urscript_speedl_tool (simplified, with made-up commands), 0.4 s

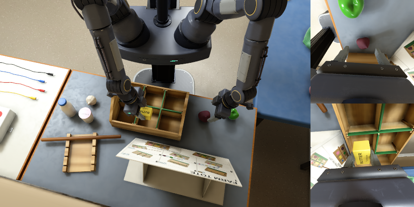R -80 968 424, 33 94 -7, 21 0 98, 43. L 220 1008 445, -33 94 10, -27 1 -96, 81. Base. Camera 1892, -3 90 43, 100 3 0

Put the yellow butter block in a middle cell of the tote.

right: speedl(in_tool([-0.015, 0.009, 0.037, 0.00, 0.01, 0.02]), a=5)
right: rq_move(161)
left: speedl(in_tool([0.000, 0.000, 0.000, 0.00, 0.00, 0.00]), a=5)
left: rq_move(67)
set_base([0.000, 0.000, 0.000])
